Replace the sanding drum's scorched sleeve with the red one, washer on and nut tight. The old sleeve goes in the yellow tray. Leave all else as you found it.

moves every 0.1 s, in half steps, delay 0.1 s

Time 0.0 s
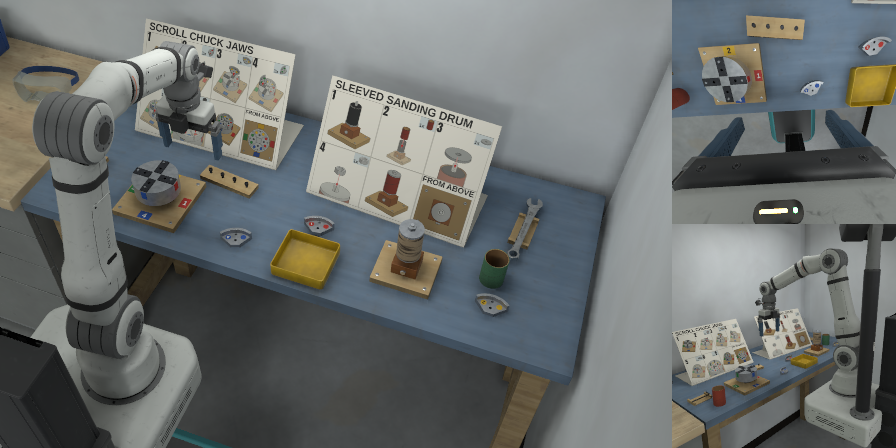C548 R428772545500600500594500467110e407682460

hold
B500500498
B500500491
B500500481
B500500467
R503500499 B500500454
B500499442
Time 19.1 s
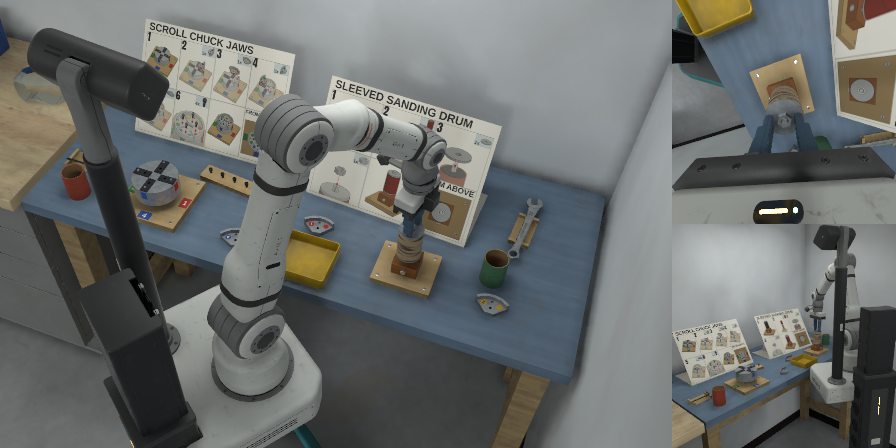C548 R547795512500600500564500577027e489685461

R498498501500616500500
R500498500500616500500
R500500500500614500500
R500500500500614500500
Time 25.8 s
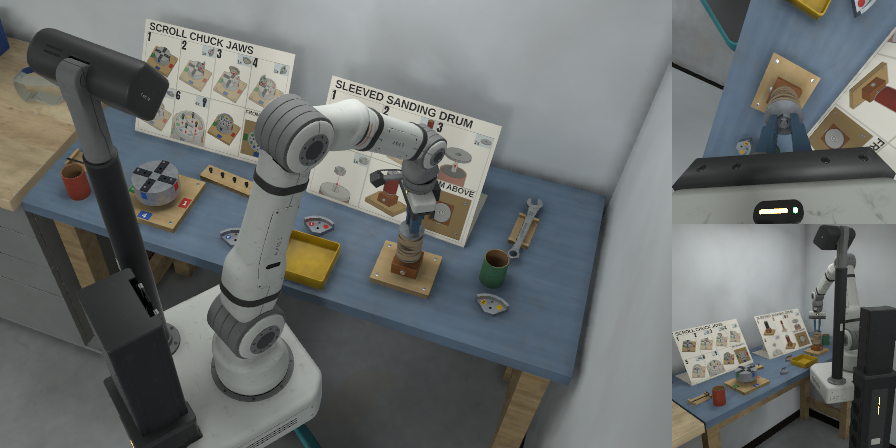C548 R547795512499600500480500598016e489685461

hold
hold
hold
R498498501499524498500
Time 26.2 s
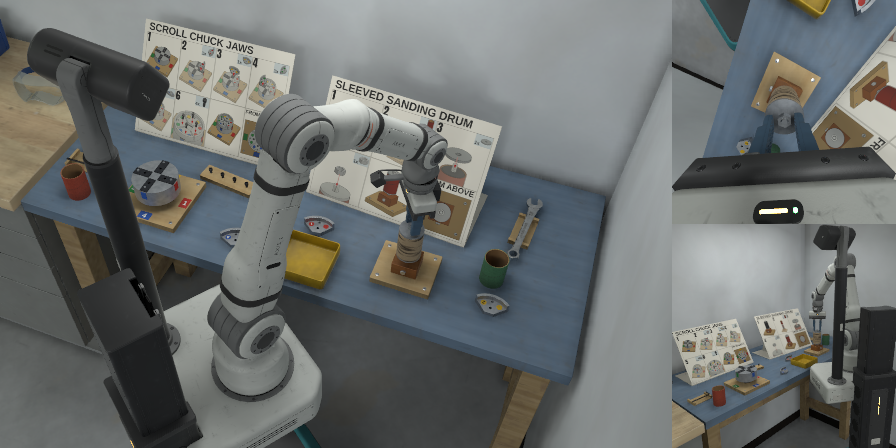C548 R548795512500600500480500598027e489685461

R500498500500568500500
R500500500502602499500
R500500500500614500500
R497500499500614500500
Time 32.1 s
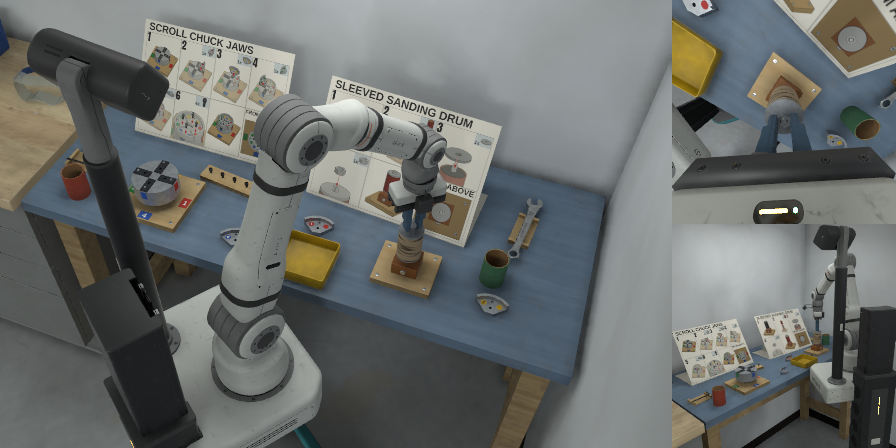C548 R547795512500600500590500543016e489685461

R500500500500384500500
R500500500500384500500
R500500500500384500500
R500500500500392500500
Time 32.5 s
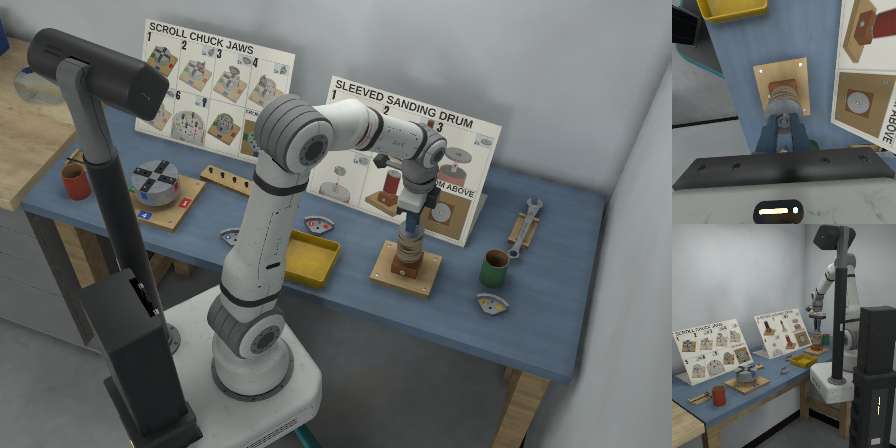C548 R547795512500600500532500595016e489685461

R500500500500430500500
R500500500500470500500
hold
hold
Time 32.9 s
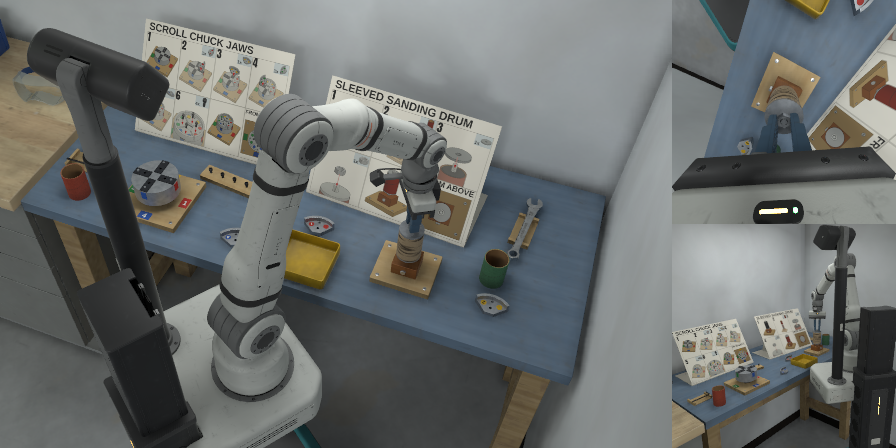C548 R547795512500600500481500598016e489685461

hold
hold
hold
R500502500
hold
hold
R500502500500500500511
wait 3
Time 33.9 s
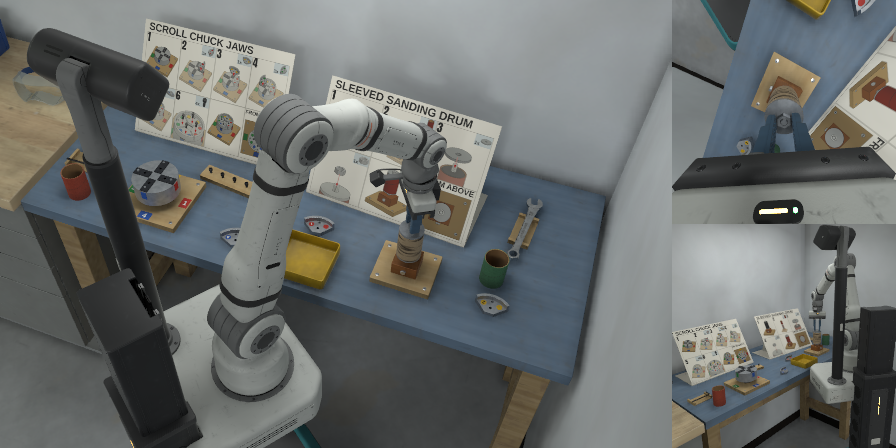C548 R547795512500600500480500598025e489685461

R499500498500524500500
R500500500500568500500
R500500500502602499500
R500500500500614500500
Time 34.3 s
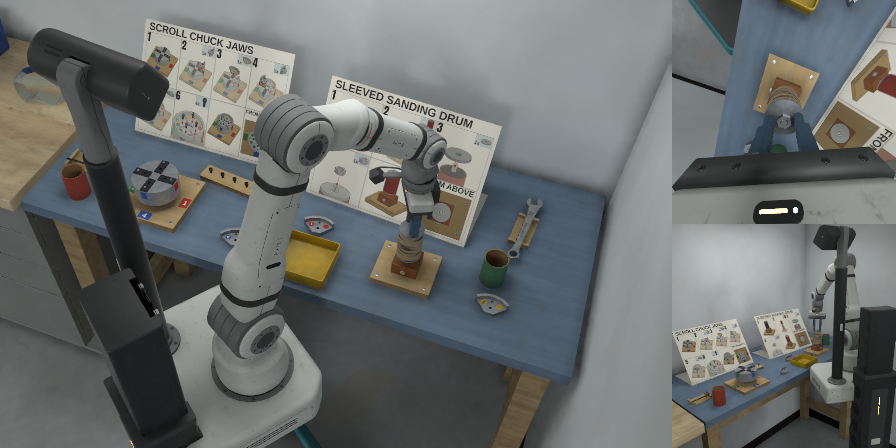C548 R547795512500600500500500600027e489685461

R499498498500616500500
R500498500500616500500
R500500500500614500500
R500500500500614500500
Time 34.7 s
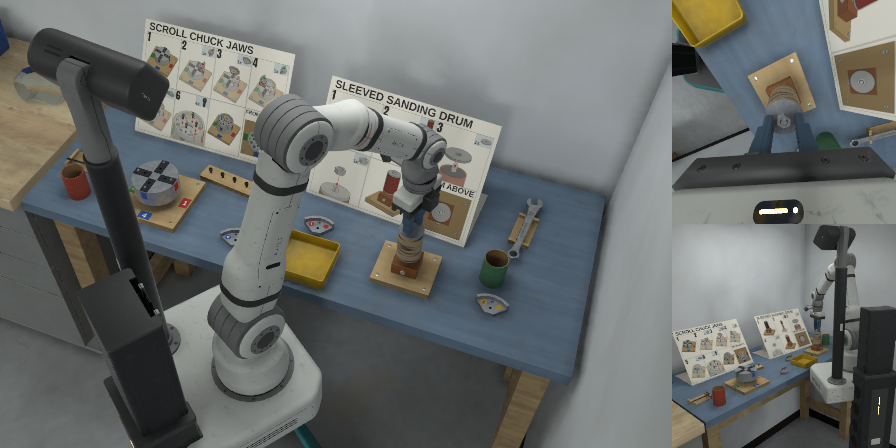C548 R547795512500600500572500569027e489684461

R500500500500616500500
R500500500500616500500
R500500500500616500500
R500500500500616500500
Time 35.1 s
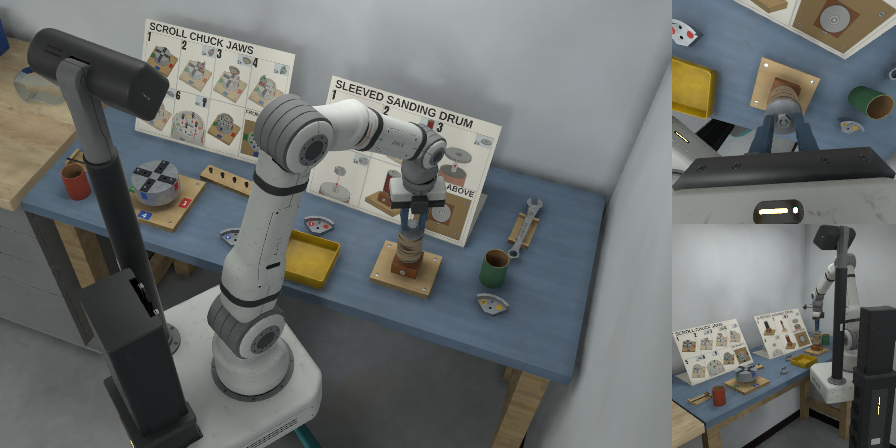C548 R547795512500600500600500497027e489685461

R500500500500616500500
R499500498500614500500
R500500500500614500500
R500498500502616499500
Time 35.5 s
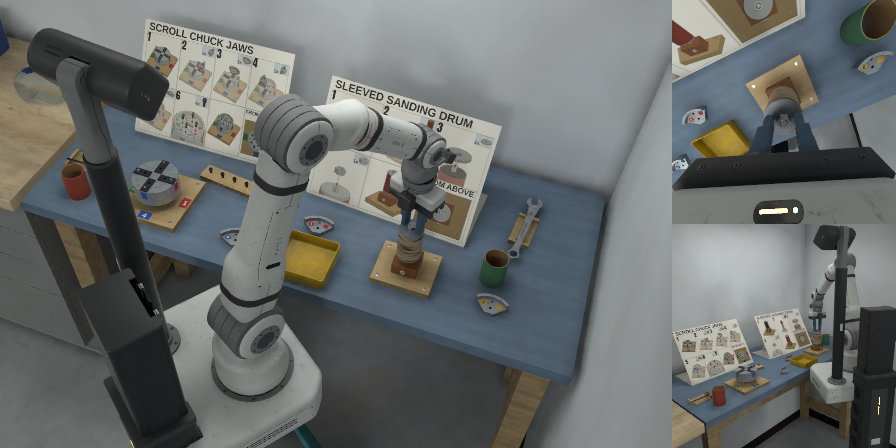C548 R547795512500600500567500426027e489685461

R500498500502616499500
R500500500500616500500
R500500500501616502500
R500500500500616500500
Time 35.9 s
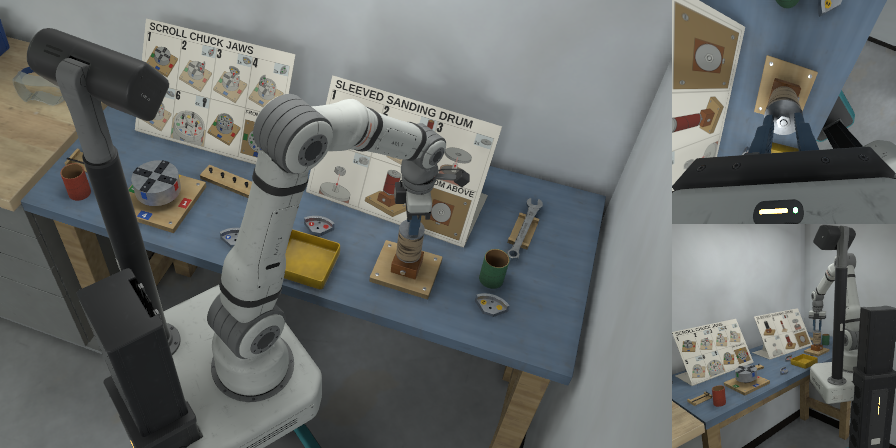C548 R547795512500600500492500400027e489685461

R499498498500614500500
R498500501500614500500
R501500502502616499500
R500500500502616499500
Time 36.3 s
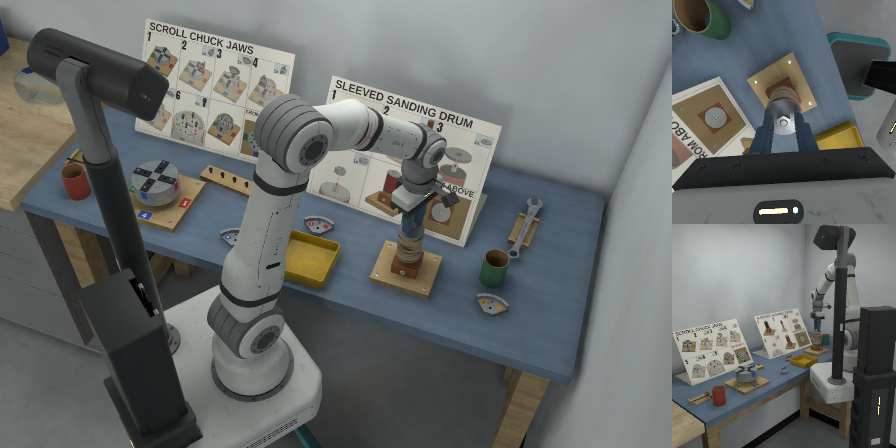C548 R547795512500600500423500436027e489685461

R499500498500616500500
R500500500500616500500
R501500502500590500500
R500498500500548500500
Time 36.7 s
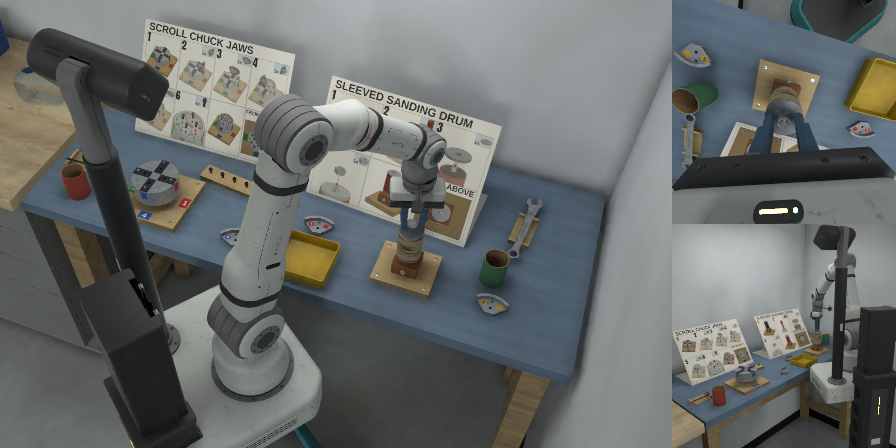C548 R547795512500600500401500512027e489685461

hold
hold
R500500500500500500473
hold
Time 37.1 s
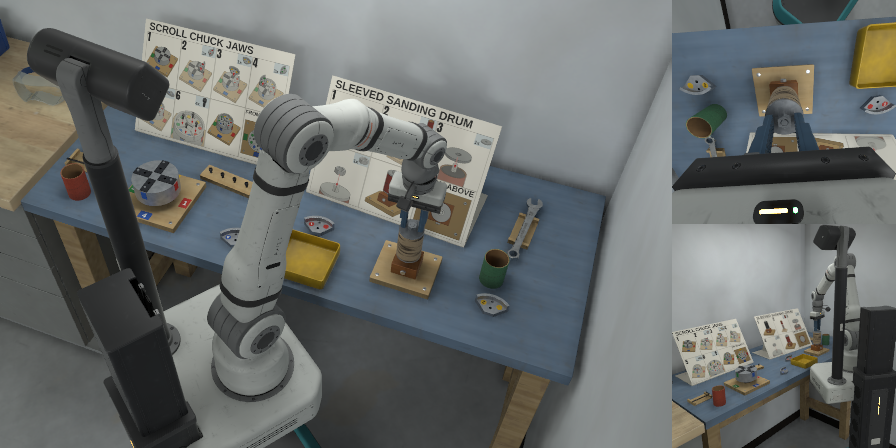C548 R547795512500600500405500533027e489685461

hold
hold
hold
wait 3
R500500500500454500500
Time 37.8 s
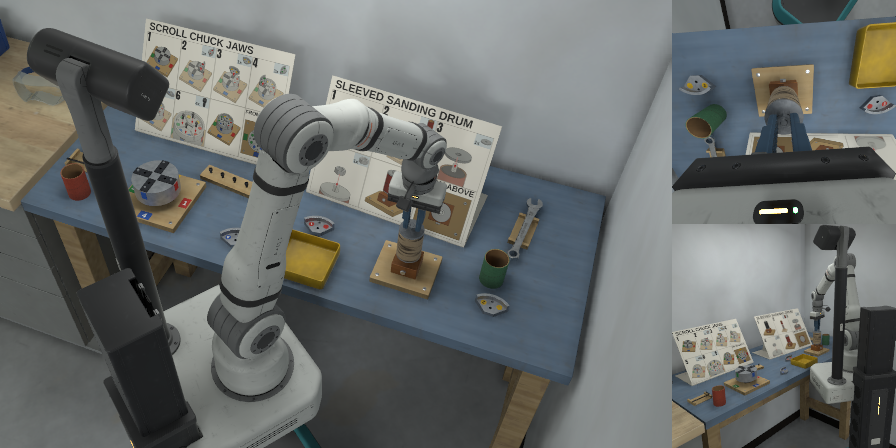C548 R547795512500600500406500533016e489685461

R500500500500410500500
R500500500500386500500
R500500500500386500500
R500500500500384500500
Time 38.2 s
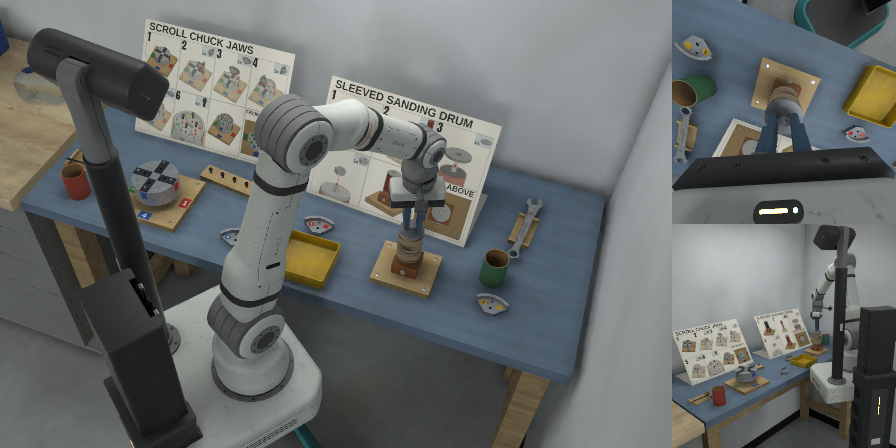C548 R547795512500600500401500484016e489685461

R500500500500384500500
R500500500500384500500
R500500500500384500500
R500500500500384500500
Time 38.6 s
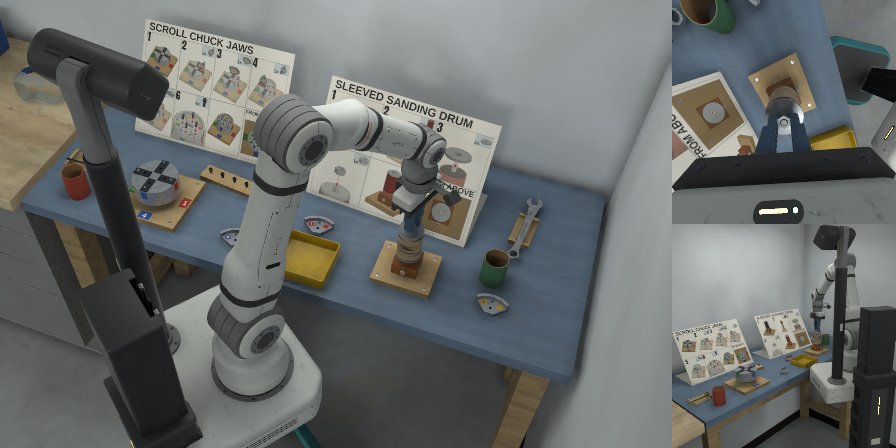C548 R547795512500600500443500418016e489685461

R500500500500386500500
R500500500500386500500
R500500500500384500500
R500500500500384500500
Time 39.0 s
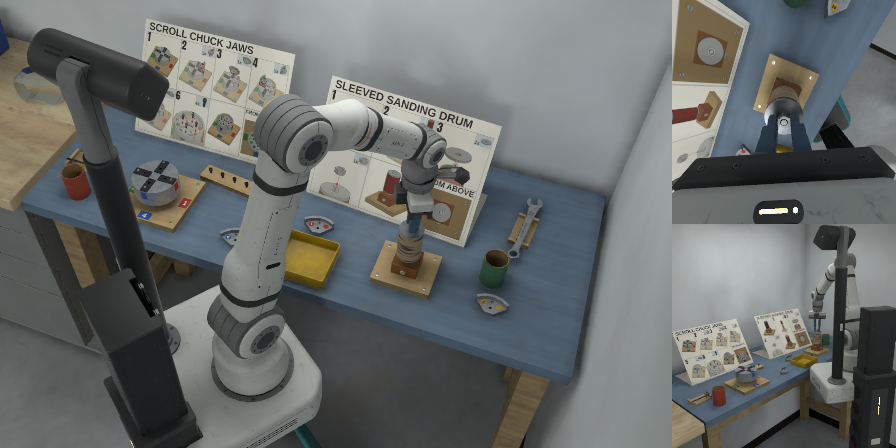C548 R547795512500600500520500402016e489684461

R500500500500384500500
R500500500500384500500
R500500500500384500500
R500500500499386498500
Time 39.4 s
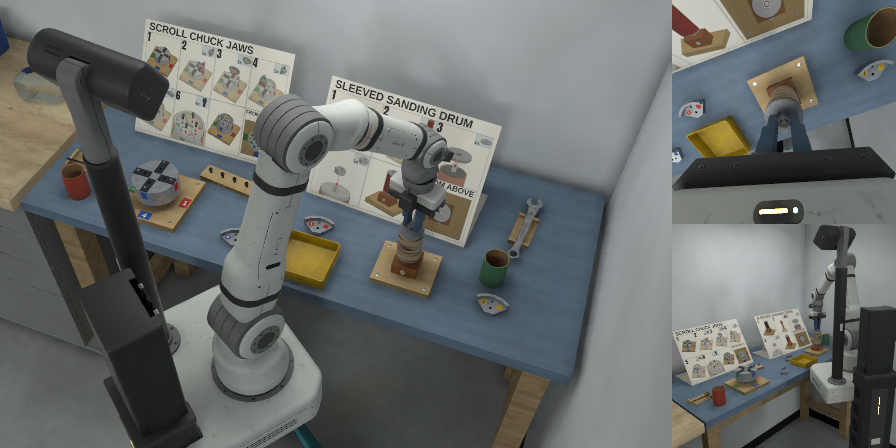C548 R547795512500600500585500447016e489685461

R500500500499386498500
R500500500500384500500
R500500500500384500500
R500500500500384500500
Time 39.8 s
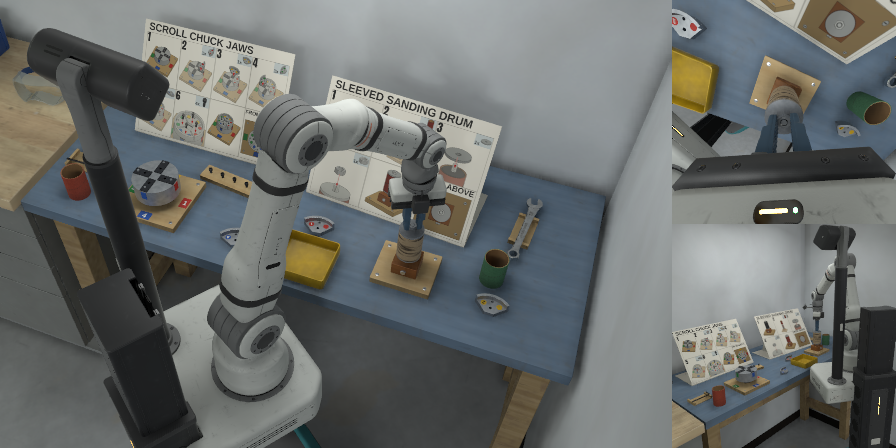C548 R547795512500600500597500524016e489685461

R500500500500384500500
R500500500500384500500
R500500500500384500500
R500500500500386500500
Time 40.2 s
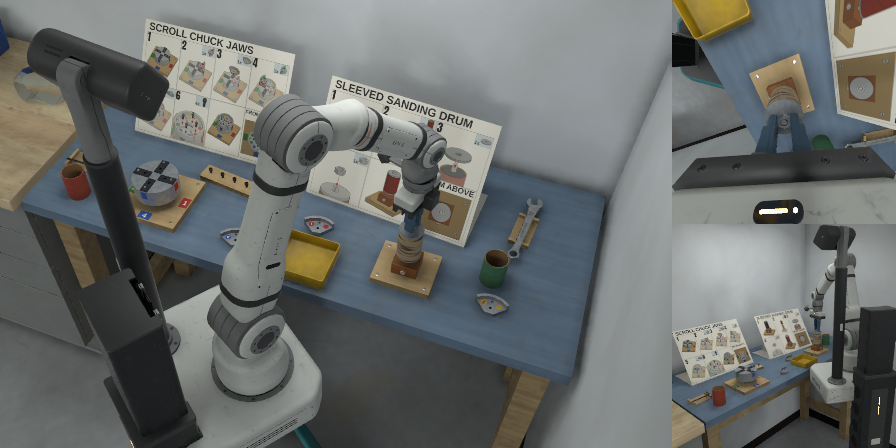C548 R547795512500600500550500587016e489685461

R500500500500392500500
R500500500500430500500
R500500500500470500500
hold
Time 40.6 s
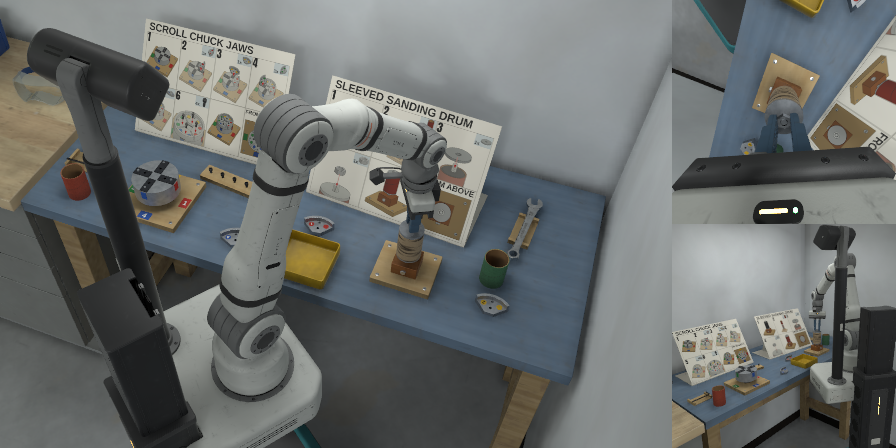C548 R547795512500600500483500599016e489685461

hold
R500500500500500500511
hold
hold
hold
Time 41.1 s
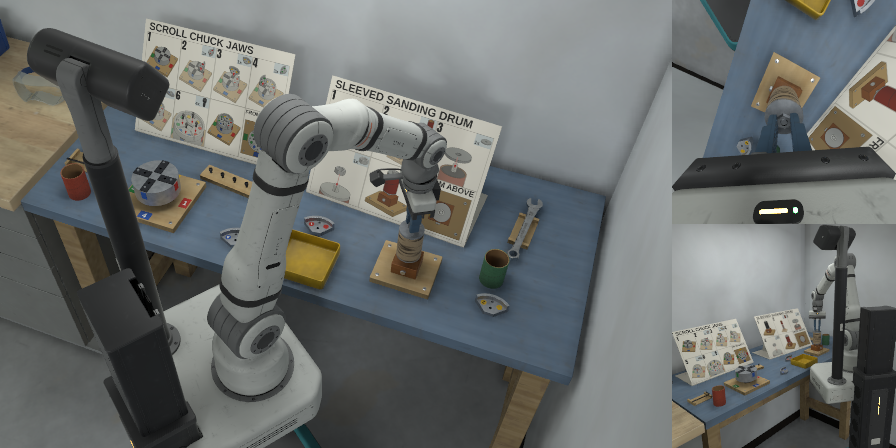C548 R547795512500600500480500598017e489685461

R500500500500508500500
R500500500500546500500
R500500500500586500500
R500500500500610500500
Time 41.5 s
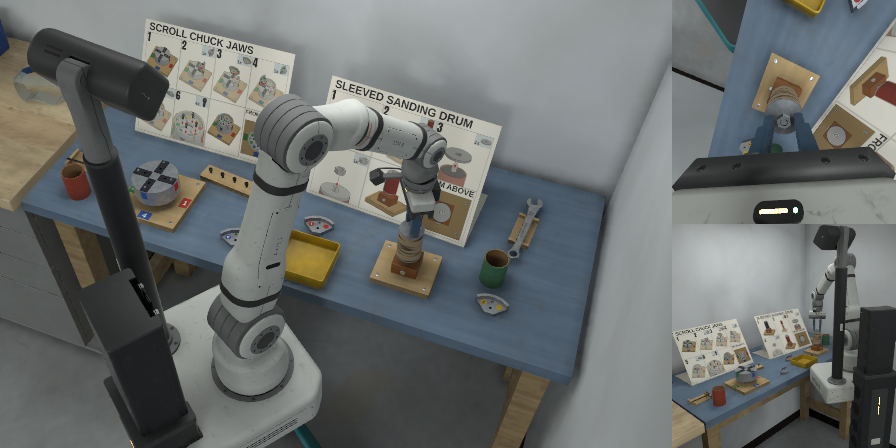C548 R547795512500600500492500600027e489685461

R500500500500614500500
R500500500500616500500
R500500500500616500500
R500498500500616500500
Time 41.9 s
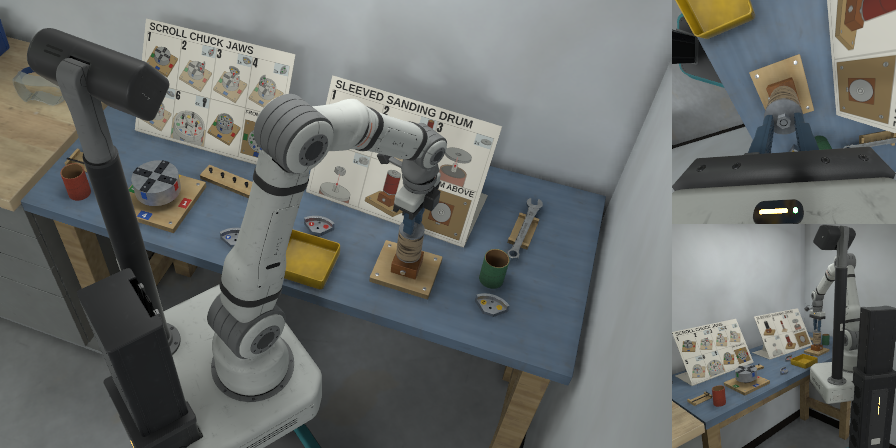C548 R547795512500600500564500577027e489685461

R500498500500616500500
R500500500500616500500
R500500500500614500500
R499500498500614500500
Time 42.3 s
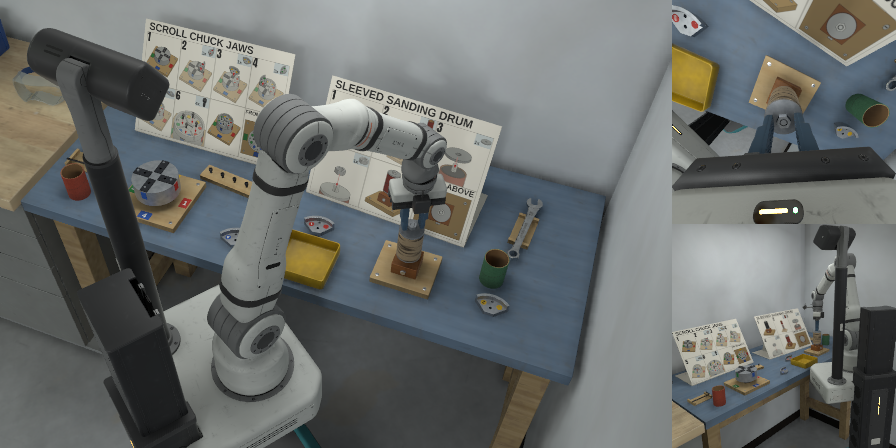C548 R547795512500600500600500506027e489684461

R499500498500616500500
R500500500500616500500
R500500500500616500500
R500500500500616500500
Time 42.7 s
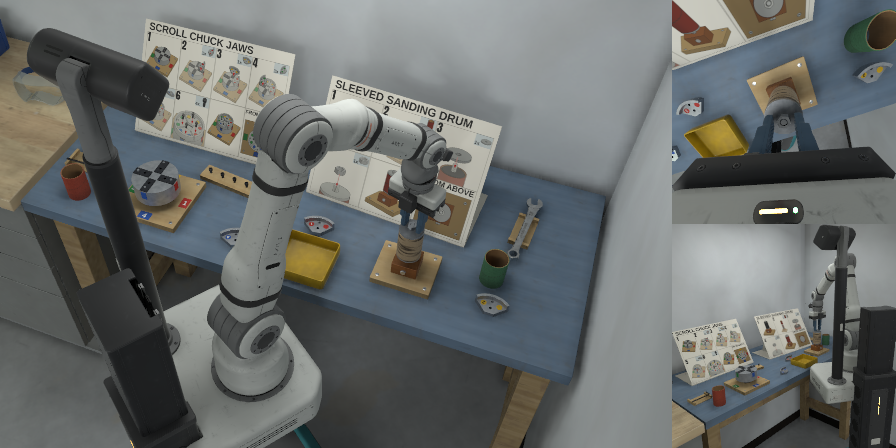C548 R547795512500600500574500433027e489684461

R500500500500616500500
R500498500500614500500
R500498500500614500500
R500500500502616499500
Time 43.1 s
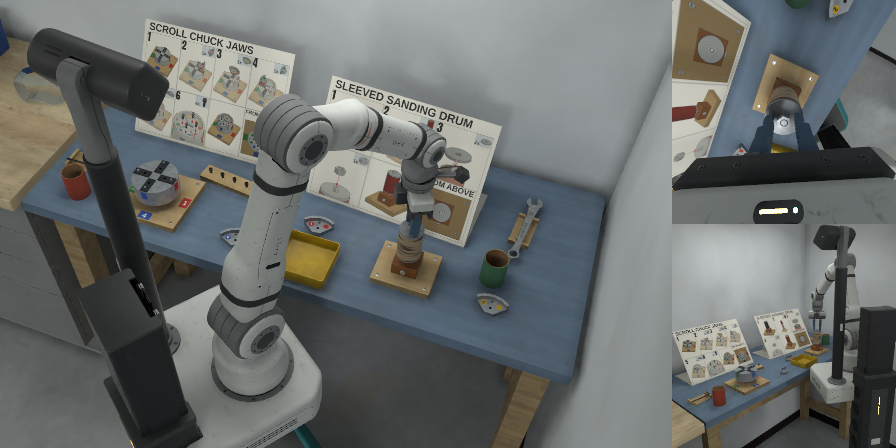C548 R547795512500600499503499400027e489685461

R500500500502616499500
R500500500500616500500
R500500500500614500500
R500500500500614500500
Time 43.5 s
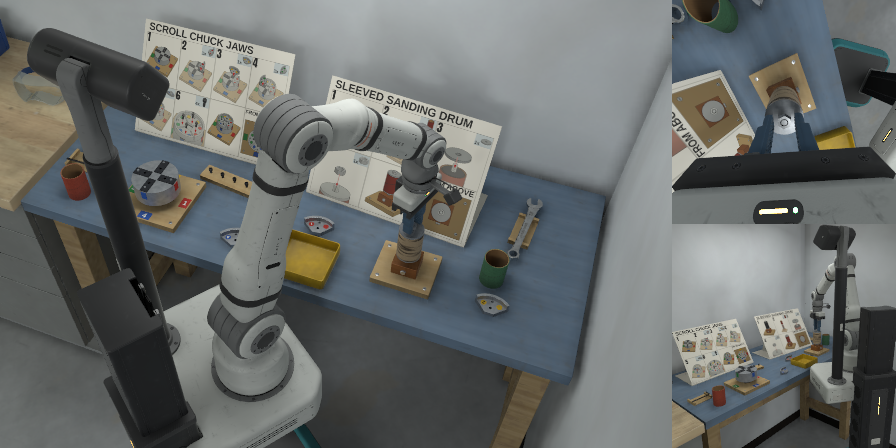C548 R547795512500600500430500429027e489685461

R500500500502616499500
R500498500502616499500
R500500500500608500500
R500500500500570500500
